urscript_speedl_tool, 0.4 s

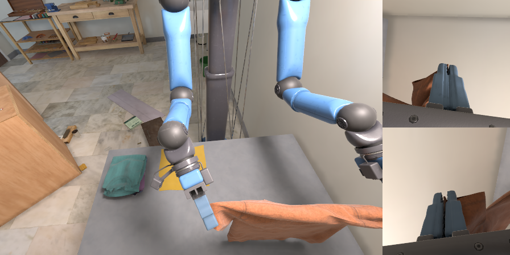R 16 456 120, 38 50 -78, -3 85 53, 7. L 475 454 148, 35 50 -79, 3 -85 -53, 3. Base. Camera 1643, -5 73 68, 100 6 0

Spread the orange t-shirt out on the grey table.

speedl(in_tool([0.007, 0.134, 0.031, -0.06, -0.02, 0.02]), a=5) # right
rq_move(239) # right
speedl(in_tool([-0.004, -0.135, 0.033, 0.05, 0.08, 0.02]), a=5) # left
rq_move(242) # left
set_base([0.000, 0.000, 0.000])
